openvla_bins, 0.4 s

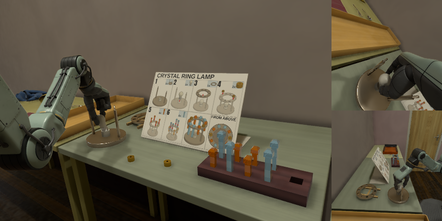R -274 33 1004, 16 95 27, 16 -30 94, 23, tips 20 27 149, 20 85 150, 8 54 76, -14 51 68. Base. Camera 397, -9 -95 -29

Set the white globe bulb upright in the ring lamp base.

137 127 126 131 94 165 19 128 129 128 128 128 128 128 128 128 128 128 127 128 128 128
